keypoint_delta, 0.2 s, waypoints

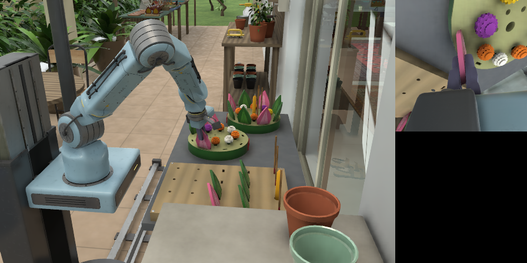R 9 565 1252, 14 97 22, 54 -26 80, 6. Base. Camera 629, 0 40 92, 100 1 0

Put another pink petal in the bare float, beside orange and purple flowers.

R500500500497500496502498504 B500500500
